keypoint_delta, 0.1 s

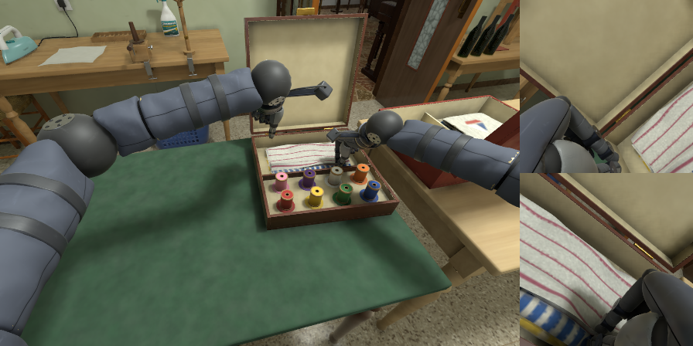R 240 489 536, 0 100 1, -12 -1 99, 0, tips 15 38 126, 17 51 126, 7 44 65, -10 41 57, -21 40 52. L 31 366 521, 0 100 9, 1 9 -100, 0, tips 14 -39 125, 18 -50 125, 6 -44 74, -10 -40 66, -22 -39 59. Base. Head 2 45. Camera 1319, 0 71 71, 100 0 0

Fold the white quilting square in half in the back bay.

R500500500t501517494i502486495m500501498r500502499l500501499 Lt500496499i500498500m500500500r500500500l500500500 B500500500
